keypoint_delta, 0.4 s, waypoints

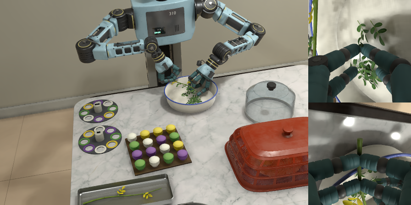R 10 970 1586, 42 91 -3, 86 -38 34, 0, tips 19 -6 109, 19 6 108, -19 7 109, -19 -6 109. L 99 976 1507, -65 70 -29, 64 71 28, 0, tips 18 8 131, 19 -7 130, -19 -10 131, -19 32 131. Base. Camera 1786, -5 57 82, 100 9 0

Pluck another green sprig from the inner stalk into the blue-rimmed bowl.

R500502500497501499504498502t500507494i500490492m500491494r500509494 L499501500504504502498498499t500500499i500501500m500500500r500501500
